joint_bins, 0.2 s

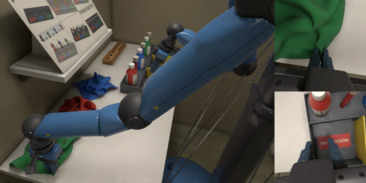R joints 13 -27 139 5 -91 -13, 333 -253 167, 36 0 -93, 3 -100 1, 36. L joints 9 31 47 0 -78 -99, 597 297 17, 0 0 -100, -100 0 0, 8. Torso joints 767. Base. Camera 213 625 704, 17 -77 -62, -97 -24 3

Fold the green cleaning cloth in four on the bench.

112 130 128 122 125 132 105 128 120 146 128 118 128 13 128 128 128 128
